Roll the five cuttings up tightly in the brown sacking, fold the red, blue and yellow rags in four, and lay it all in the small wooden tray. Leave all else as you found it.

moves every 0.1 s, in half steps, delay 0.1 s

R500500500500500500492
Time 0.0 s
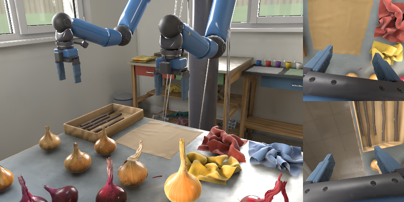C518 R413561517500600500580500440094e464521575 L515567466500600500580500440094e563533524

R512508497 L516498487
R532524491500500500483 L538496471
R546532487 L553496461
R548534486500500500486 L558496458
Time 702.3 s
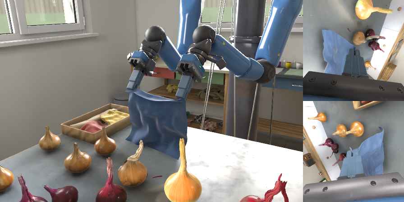C518 R480562475460575448545566560002e538558564 L521562444460575447454434440002e607555504

R516518521503500498500 L516520521505500497500
R517520522505500497500 L517520522505500497500
R517520522505500497500 L517520522503500498500
R517520522503500498500 L517520522503500498500
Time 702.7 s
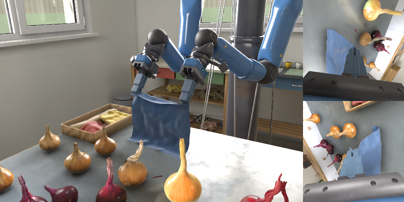C518 R483566480462578450547563562002e541559569 L524566449462578450453437438002e611557506

R517520522503500498500 L517520522505500497500
R519522521505500497500 L517522522505500497500
R519522521507500496500 L517522522504500495500
R517524522506500494500 L517524522506500494500
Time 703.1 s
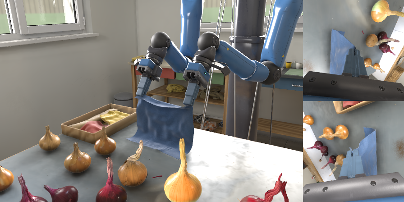C518 R487571484464580453548559564002e544560573 L528571454464580452452440436002e615558508

R517524522504500495500 L517524522507500496500
R518524524505500497500 L517524522505500497500
R517522522507500496500 L517522522505500497500
R516522521507500496500 L517520522507500496500
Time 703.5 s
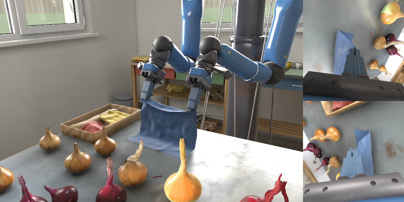C518 R491577490467583456550555566002e547560578 L531577459467583456450445434002e619559510

R516522521507500496500 L517522520507500496500
R515522519506500494500 L515522519506500494500
R515520519506500494500 L514522517506500494500
R514520517507500496500 L514522517507500496500
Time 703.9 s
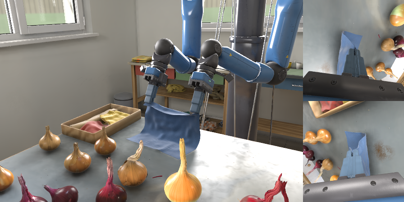C518 R494582494470587460553550569002e549560582 L535581463470586460448450431002e623559512

R514520517507500496500 L514520517507500496500
R514522517507500496500 L514520517507500496500
R514522517507500496500 L514520517507500496500
R514520517506500494500 L514520517506500494500
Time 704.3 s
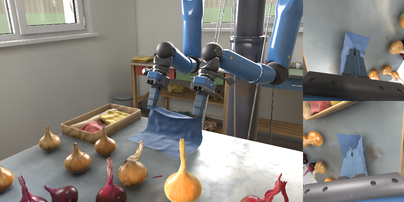C518 R497586498473589465554545571002e550560584 L538586467473589464446455429002e625560513

R514520517506500494500 L514520517506500494500
R514520517507500496500 L512522518507500496500
R514522517507500496500 L514522517507500496500
R514522517505500497500 L514520517507500496500
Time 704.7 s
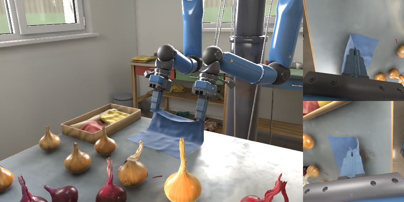C518 R500591502476592469556539573002e551560587 L541591471476592468445460427002e627560514

R514520517505500497500 L514520517507500496500
R514518517506500494500 L514520517507500496500
R508512512 L509512511
hold
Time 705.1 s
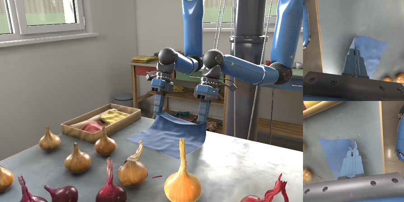C518 R503596506479594472557534575002e553560589 L544596475479594473444466425002e629560514

hold
hold
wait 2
R493494490503500498500 L492494491501502497500
R486490483505500497500 L483488480504502495500
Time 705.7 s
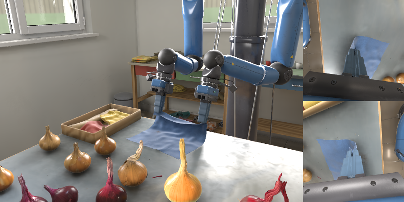C518 R503596506480594473557534575002e553560590 L544595475479594473443466425002e630560515

R483490480507502496500 L479486475507500496500
R483492480507502496500 L480490477507502496500
R484494479507502496500 L482492476507502496500
R484496479507502496500 L483494478506502494500
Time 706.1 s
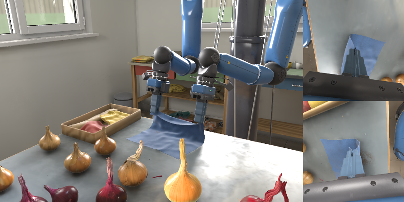C518 R499594501482596478559528576002e549560581 L539593469482596478441471424002e622559511

R484498479506502494500 L482496476506502494500
R481500479506502494500 L480500477507502496500
R481502479507502496500 L478502476505502497500
R481504479507502496500 L479504475504502495500
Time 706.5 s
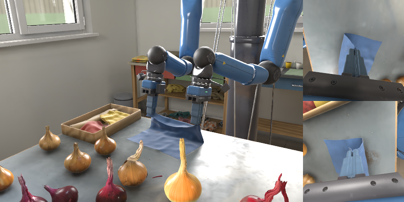C518 R495594496486597483561522576002e543560573 L535593464486597482439477424002e614558507

R481504479504502495500 L479504475506502494500
R481506479504502495500 L480504477507502496500
R483506480507502496500 L480504477507502496500
R483506480507502496500 L480506477507502496500
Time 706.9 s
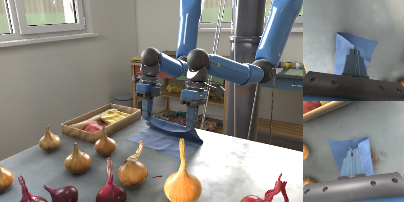C518 R491595491490599487563517576002e539558565 L531594459489599487437483424002e607555502

R483508480505502497500 L481508479505502497500
R484510482504502495500 L483510480504502495500
R485512484504500495500 L483510480504500495500
R486514483505500497500 L483512480505500497500
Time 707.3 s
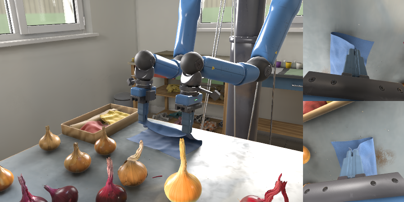C518 R488597487493599491565511576002e534556559 L526596454493599491436489424002e600552497

R486514483505502497500 L483516480505502497500
R486516483506502494500 L483518480504502495500
R487518484506500494500 L484518482504500495500
R486518485505500497500 L485518484505500497500
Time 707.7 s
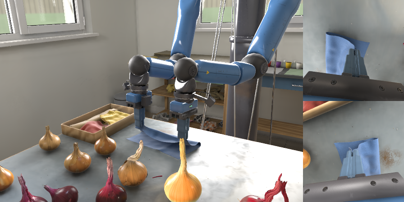C518 R485601483497600496565505575002e530554553 L522600449496600495435494425002e594548493

R487518487503502498500 L486520485505502497500
R490518488503502498500 L489520486
R491518489502500496500 L489520486503500498500
R492518491502500496500 L491522489
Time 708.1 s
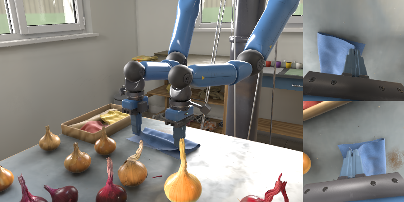C518 R482605480499600499566501575002e527551548 L519605446499600498434498425002e589543489

R494512494502500499500 L493512493502500499500
R499504498
hold
hold
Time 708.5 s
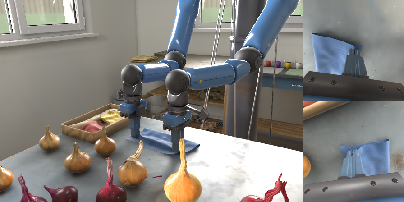C518 R481608479500600500566500575002e525550546 L518607444500600500434500425002e586541486

hold
hold
R500506500 L500508500
R500514500 L500516500
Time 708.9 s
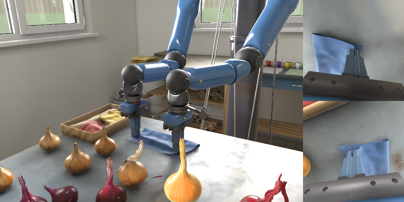C518 R481608479500600500566500575002e525550546 L518607445499600500434499425002e586541487

R500512500 L501514502
R500508500500500500510 L500510500500500500506
R497504499500500500506
R497500499500500500510 L499502498500500500509
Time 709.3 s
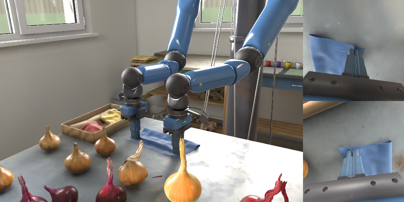C518 R481610479500600500566500575002e525550546 L518610445500600500434500425002e586540486

R498498497 L498500497
R497500495500500500515 L497498495500500500514
R497500495 L497498495
R496498498 L497500495
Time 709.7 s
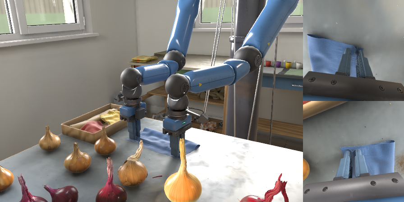C518 R480610478500600500566500575018e524549545 L518610444500600500434500425017e585540486

R498498497 L498498497
R499496498 L499496498500500500503
R499494498 L500494500
R500492500500500500505 L500490500500500500503
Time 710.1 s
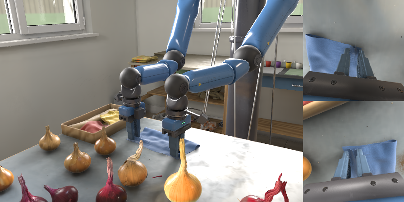C518 R479610477500600500566500575018e524548544 L517610443500600500434500425020e585539485

R502486499500506500500 L502486499
R503480501500512500508 L504480500500498500504
R504474500500514500500 L508472502
R509472499500516500504 L510466501500498500503
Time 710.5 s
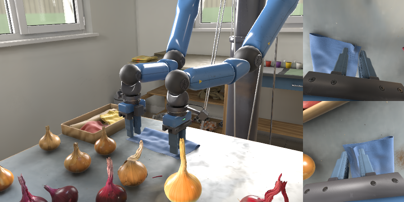C518 R480606477500600500570500571026e524548544 L518606443500600500435500424027e585540485

R509476499500516500500 L513466499
R509482499500516500500 L514468500500498500503
R508490497500516500500 L512476500498498501500
R506496498500518500503 L512484500497500502504
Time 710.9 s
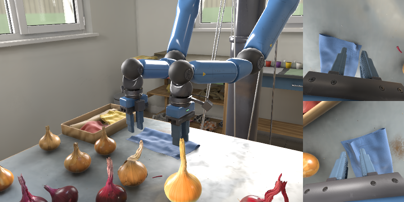C518 R482602477500600500578500562030e525549544 L521599443499600499436499423033e588542486

R504498500500520500500 L512488500497500502500
R506498498500520500500 L509488499495498503503
R508498497500520500500 L512488500495498503500
R508498497500520500503 L514488500497500502503
